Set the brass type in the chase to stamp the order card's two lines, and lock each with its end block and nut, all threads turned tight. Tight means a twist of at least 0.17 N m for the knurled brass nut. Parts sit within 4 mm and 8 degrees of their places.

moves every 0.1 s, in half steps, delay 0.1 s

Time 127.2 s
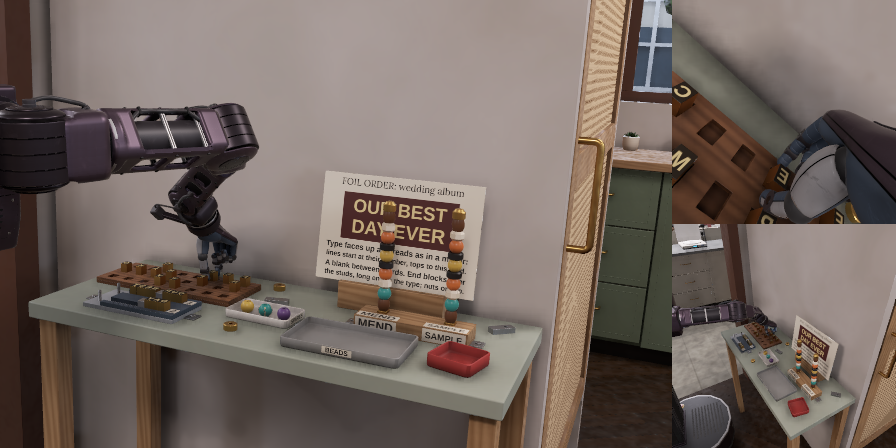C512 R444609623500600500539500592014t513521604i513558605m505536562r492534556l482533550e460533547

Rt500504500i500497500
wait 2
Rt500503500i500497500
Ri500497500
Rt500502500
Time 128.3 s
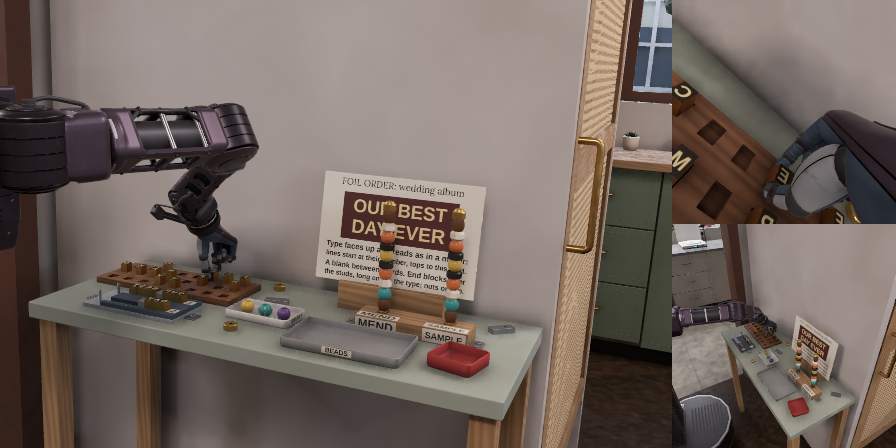C512 R444609623500600500539500592005t513527604i513553605m505536560r492534554l482533548e460533547

R498498499m500500497r500500498l500500498
R498486499r500500498l500500498
R498464499m500500497r500500498l500500498
R489450487
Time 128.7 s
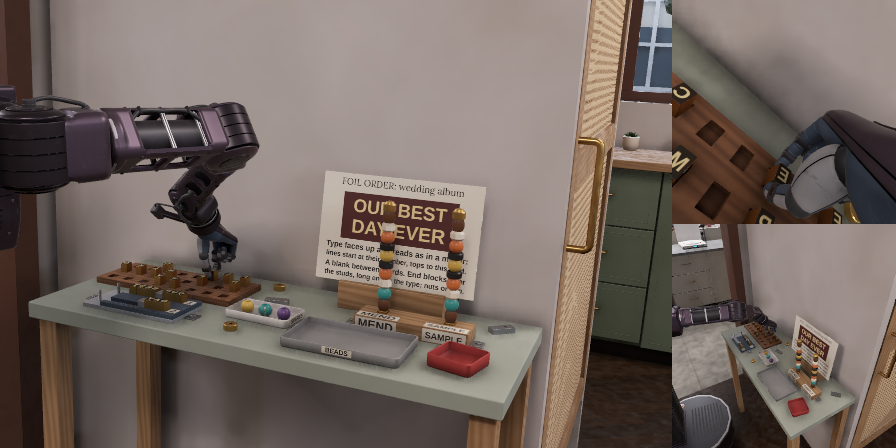C512 R444608623500600500539500592005t513528604i514553605m505536557r492534551l482533546e460533547

R474454459m500500497r500500498l500501498
R456464429
R442474405
R432484389m500501499r500501498l500501499
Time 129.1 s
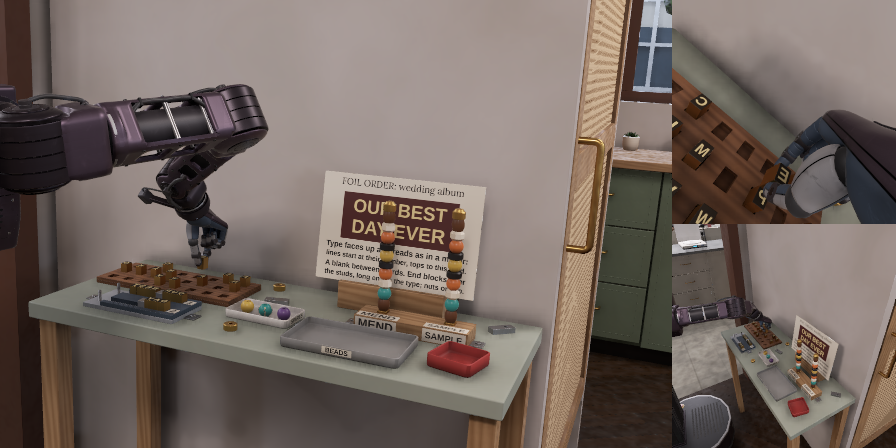C512 R439600614500600501539499592005t513528604i514553605m506536554r492533549l482534544e463526543

R429492384
R428498386
R430504387
R438510402m500501499r499501499l500501499e488500511
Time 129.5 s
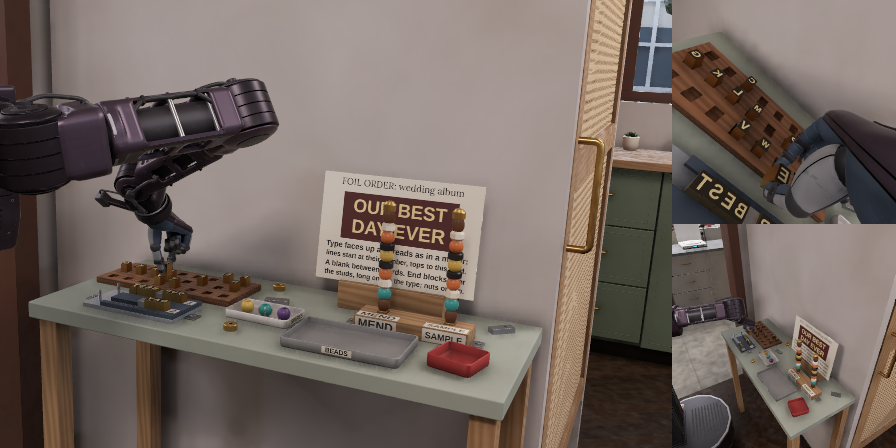C512 R426598592500600501539499592005t513528604i514553605m505537553r492534548l482535543e468523538

R450518421e476484525
R467526447e471478529
R487532473e478498521
R499530489e491508510
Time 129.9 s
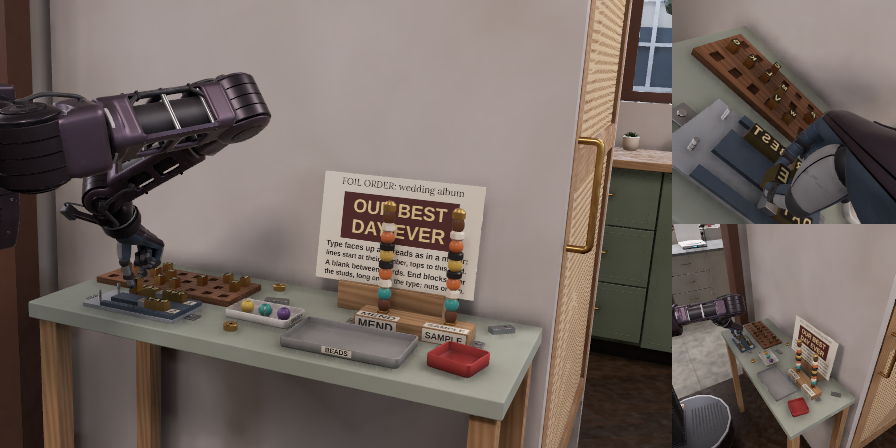C512 R417602578500600501539499592006t513528604i514553605m505538552r491535547l482536542e464522541

hold
hold
Rt503516495r500501500
hold
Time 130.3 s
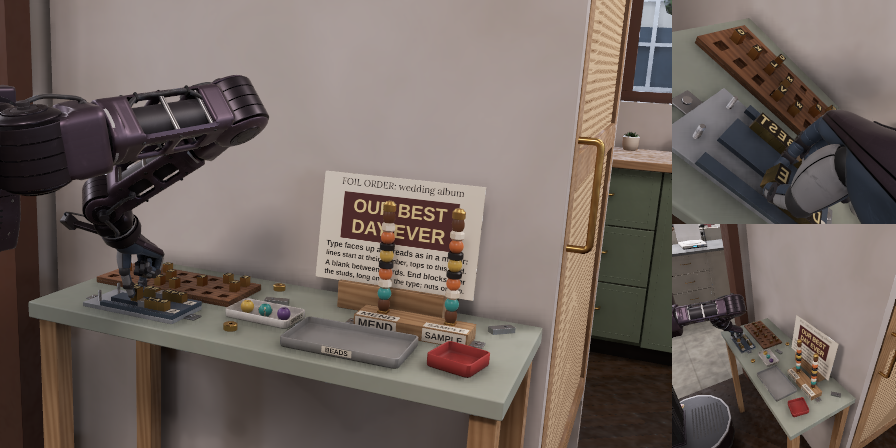C512 R418605578500600500539500592006t513528604i514553605m505538552r491535547l482536542e463523543

hold
hold
R498506499
R498512499500502500500
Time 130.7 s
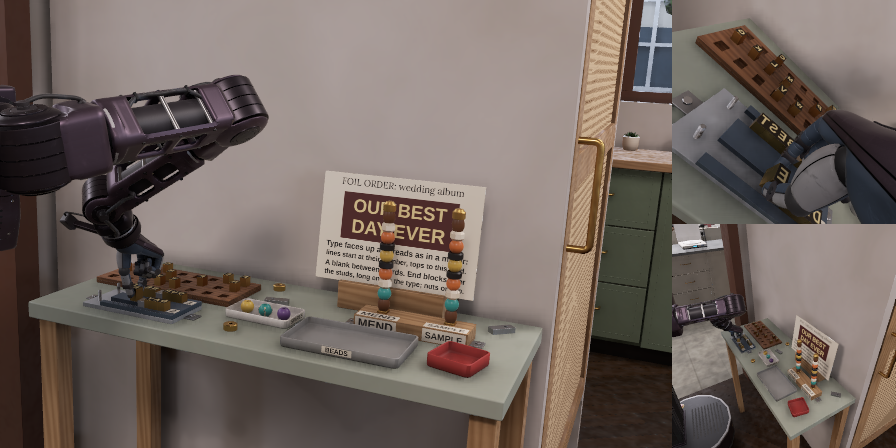C512 R418605578500600500539500592006t514528604i514553605m505538552r491536547l482536542e463523543

R498516499
R500516500500502500500
R502512499
R503508497
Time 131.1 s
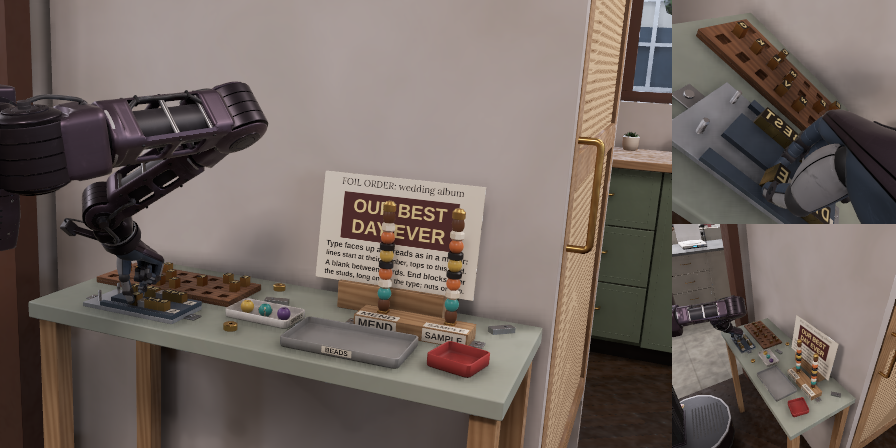C512 R418608578500600500540500592006t514527604i514553605m505538552r491536547l482536542e463525543

hold
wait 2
Rt501508498i501492498
Rt501500500i500499500
Rt500498500i500502500
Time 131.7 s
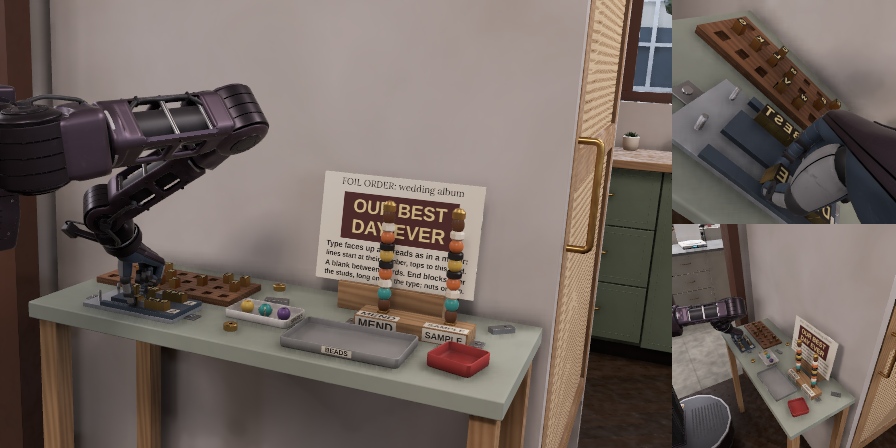C512 R419609577500600500540500592006t514527604i514553605m505538552r491536547l482536542e464526543

Rt500497500i500503500
hold
Rt500498500
Rt500498500i500502500
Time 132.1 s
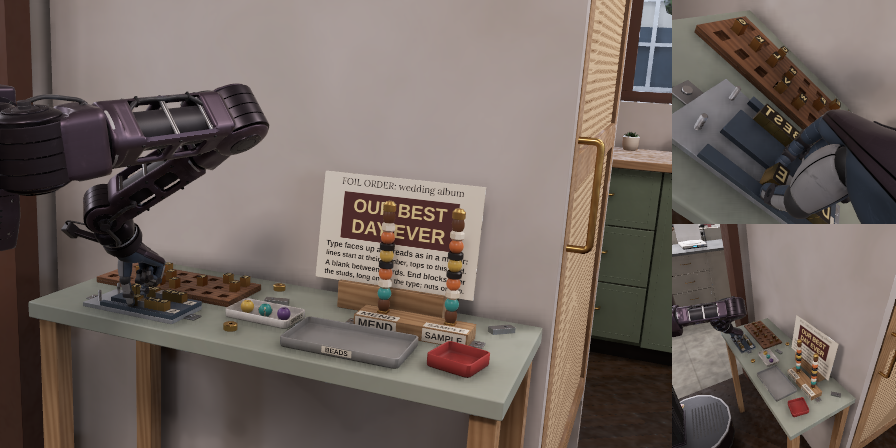C512 R419609577500600500540500592009t515525604i514555605m505538552r491536547l482536542e464526543

Rt500498500
R498492499t500498500
R498474499t500498500
R498460514t499497500m500499502r500500501l500500501
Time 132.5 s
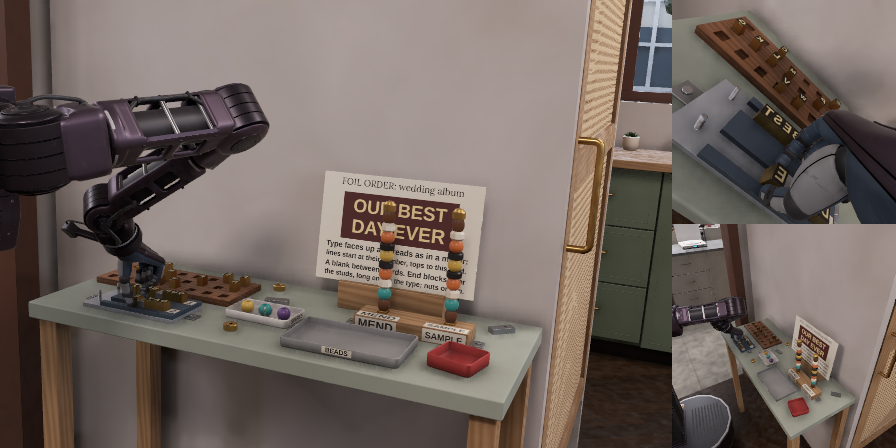C512 R419608577500600500540500592011t515524604i514557605m505538552r491536547l482536542e464526543

R499460539i499500500m500499505r500499504l500499503
R500470573t499498500r500499503l501498505
R501480598t499499500m500500505r500498505l500499503
R499488612500498500500m500500505r500500503l501498503e472502525
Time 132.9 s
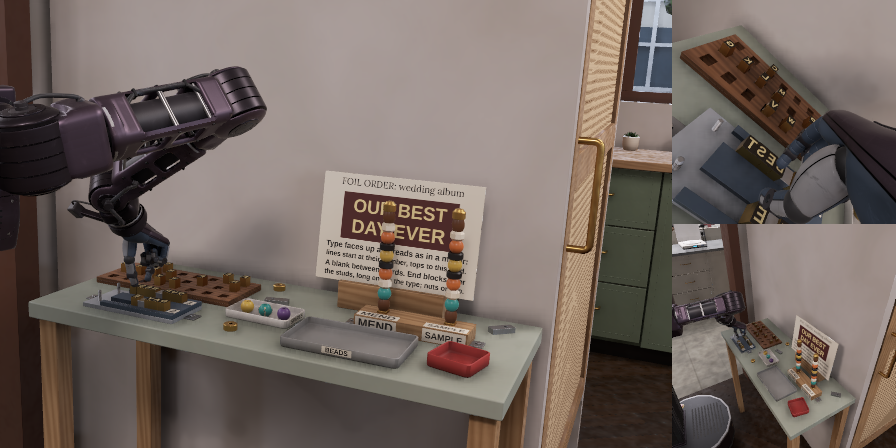C512 R419601587500600500540500592014t514521604i513557605m505537557r492535550l482534546e462520543

R501494615i500501501m500500502r500501503l500499503e481534524
R501506598m500500502r500500502e486552521
R502522573m500500502e484554520
R501524546502498499500
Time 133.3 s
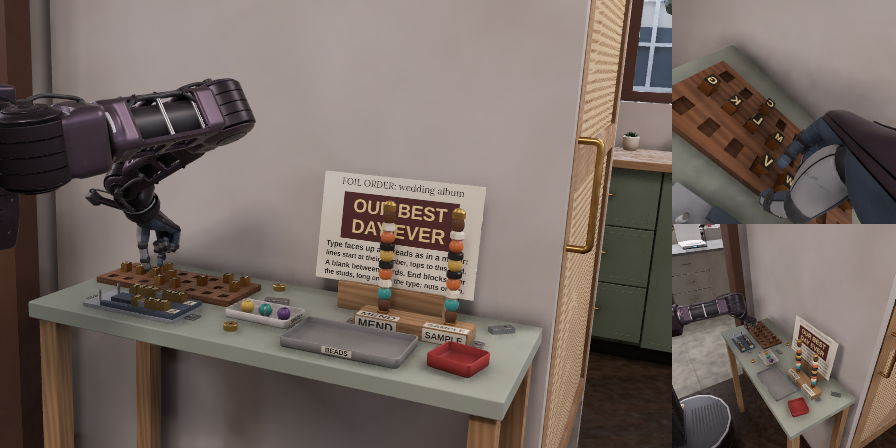C512 R420601607500600499539501592014t513521604i513558606m506537560r492535554l482533549e458524547

R498514520r500499501
hold
hold
hold
